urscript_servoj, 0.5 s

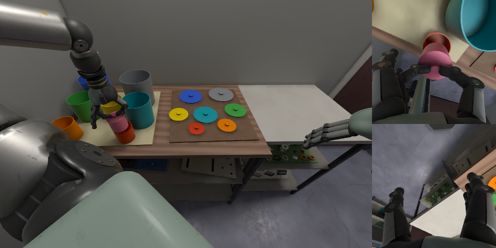R joints 135 19 -124 94 -71 41 68, 545 -128 234, 0 0 -100, 0 100 0, 126, tips 0 -75 145, 23 74 147, 0 74 147, -23 74 147. L joints 29 134 -42 123 -64 29 -103, 259 563 164, 0 -1 -100, 89 -45 0, 13, tips 0 18 128, 23 -78 145, 0 -13 130, -23 -78 145. Torso joints 654. Base. Head 40 45. Camera 116 54 562, 54 45 -71, 64 -77 0
servoj([2.3596, 0.3376, -2.1633, 1.6359, -1.2453, 0.7132, 1.1926]) # right
rq_move(0) # right
set_thumb([0.000, -0.075, 0.145]) # right
set_index([0.023, 0.074, 0.147]) # right
set_middle([0.000, 0.074, 0.147]) # right
set_ring([-0.023, 0.074, 0.147]) # right
servoj([0.4995, 2.3410, -0.7276, 2.1431, -1.1142, 0.5042, -1.8049]) # left
rq_move(228) # left
set_thumb([0.000, 0.018, 0.128]) # left
set_index([0.023, -0.078, 0.145]) # left
set_middle([0.000, -0.013, 0.130]) # left
set_ring([-0.023, -0.078, 0.145]) # left
set_torso([0.654])
set_base([0.000, 0.000, 0.0000])
set_head([0.6994, 0.7868])

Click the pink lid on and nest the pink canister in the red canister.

servoj([2.3595, 0.3386, -2.1630, 1.6370, -1.2449, 0.7125, 1.1931]) # right
servoj([0.4885, 2.3264, -0.7112, 2.1601, -1.1102, 0.4909, -1.7988]) # left
rq_move(255) # left
set_thumb([0.000, 0.005, 0.120]) # left
set_index([0.023, -0.077, 0.145]) # left
set_middle([0.000, 0.009, 0.115]) # left
set_ring([-0.023, -0.077, 0.146]) # left
set_base([0.000, 0.000, 0.0002])
set_head([0.6965, 0.7873])
